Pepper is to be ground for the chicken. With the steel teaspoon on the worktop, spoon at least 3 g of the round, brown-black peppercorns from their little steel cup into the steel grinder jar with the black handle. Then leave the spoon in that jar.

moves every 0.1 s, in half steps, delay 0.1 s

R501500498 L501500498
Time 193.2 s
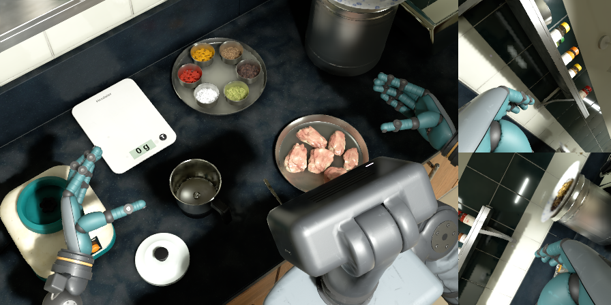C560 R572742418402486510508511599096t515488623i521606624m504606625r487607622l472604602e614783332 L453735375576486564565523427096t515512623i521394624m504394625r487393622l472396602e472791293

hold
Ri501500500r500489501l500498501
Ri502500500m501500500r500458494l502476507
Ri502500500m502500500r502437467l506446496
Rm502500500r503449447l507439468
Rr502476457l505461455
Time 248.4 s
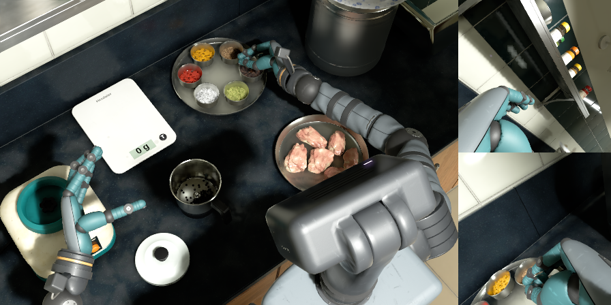C560 R510803490417550525530503595000t515541623i524550625m506552624r490542560l478540554e587766406 L453735375576486563565523427096t515512623i521394624m504394625r487393622l472396602e472791293

Rr500500501
hold
hold
R502498501
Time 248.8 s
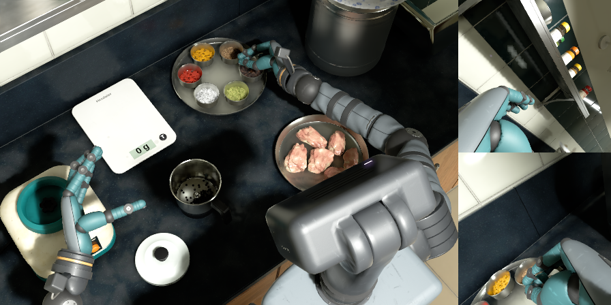C560 R510803490417550525530503595000t515541623i524550625m506552624r490542561l478540554e587766406 L453735375576486563565523427096t515512623i521394624m504394625r487393622l472396602e472791293

R501498503
R499498506
R497498510
R496496512
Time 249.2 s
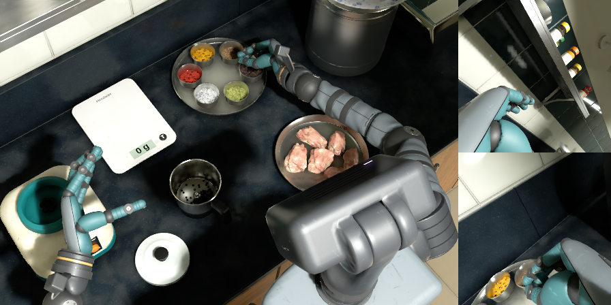C560 R510803492417550525530503595000t515541623i524550625m506552624r490542561l478540554e585765407 L453735375576486563565523427096t515512623i521394624m504394625r487393622l472396602e472791293

R496496512
R498496512
R498496512
R498496508
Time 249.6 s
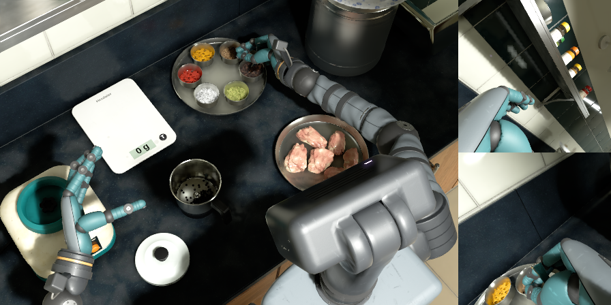C560 R509803496417550525530503595000t515541623i524550625m506552624r490542561l478540554e582763409 L453735375576486564565523427096t515512623i521394624m504394625r487393622l472396602e472791293

R500498504
hold
hold
R500498496
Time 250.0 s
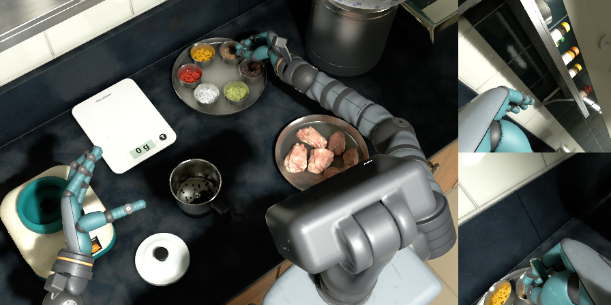C560 R509803497417550525530503595000t515541623i524550625m506552624r490542561l478540554e581762410 L453735375576486563565523427096t515512623i521394624m504394625r487393622l472396602e472791293

hold
hold
hold
R501498494
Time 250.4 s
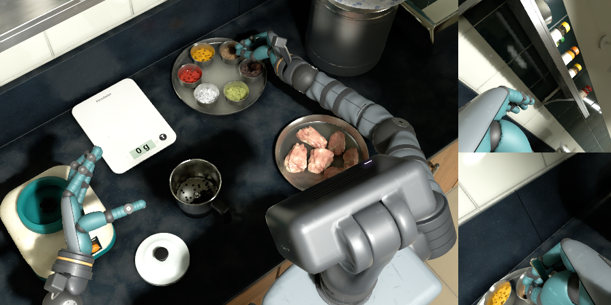C560 R509803497417550525530503595000t515541623i524550625m506552624r490542561l478540554e581762410 L453735375576486563565523427096t515512623i521394624m504394625r487393622l472396602e472791293

hold
R501500494
hold
hold
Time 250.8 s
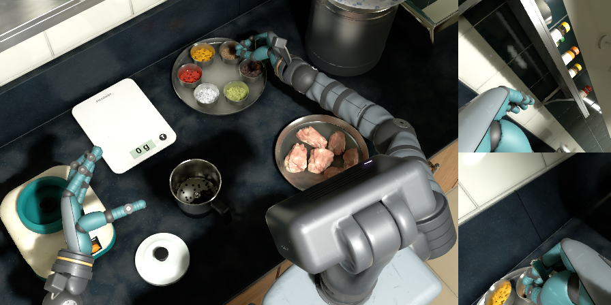C560 R509803496417550525530503595000t515541623i524550625m506552624r490542561l478540554e581763410 L453735375576486563565523427096t515512623i521394624m504394625r487393622l472396602e472791293

hold
hold
hold
hold
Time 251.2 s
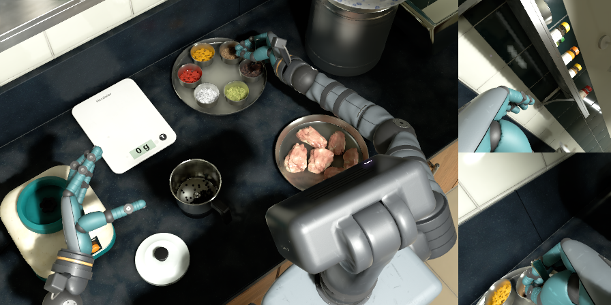C560 R509803496417550525530503595000t515541623i524550625m506552624r490542561l478540554e581763410 L453735375576486563565523427096t515512623i521394624m504394625r487393622l472396602e472791293

hold
hold
hold
hold
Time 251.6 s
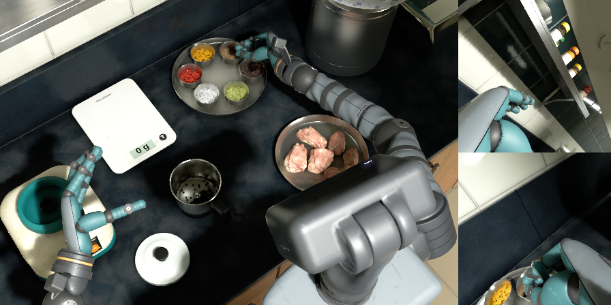C560 R509803496417550525530503595000t515541623i524550625m506552624r490542561l478540554e581763410 L453735375576486563565523427096t515512623i521394624m504394625r487393622l472396602e472791293

R499498502
R495498504
R494498506
R495498509
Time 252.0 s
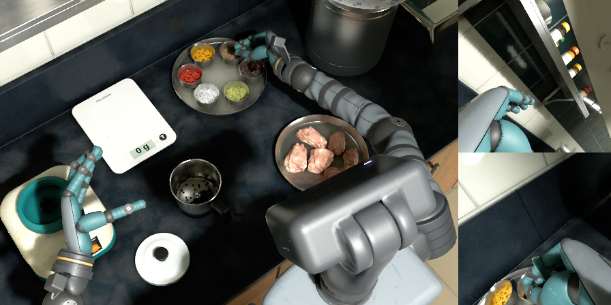C560 R508803498417550525530503595000t515541623i524550625m506552624r490542561l478540554e579762410 L453735375576486563565523427096t515512623i521394624m504394625r487393622l472396602e472791293

R494498506
R495496504
R499498502
hold
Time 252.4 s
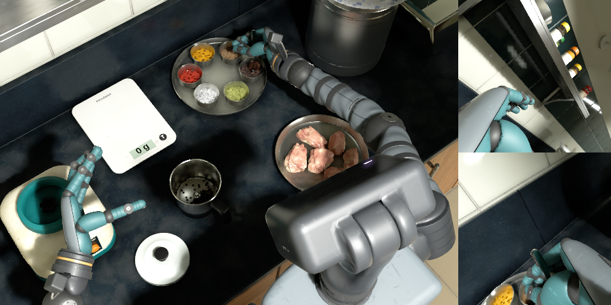C560 R507803500417550525530503595000t515541623i524550625m506552624r490542561l478540554e575760411 L453735375576486563565523427096t515512623i521394624m504394625r487393622l472396602e472791293

hold
Ri500497499
Rt501505499i499497499m500498500r500500499
Rr500500498l500500499
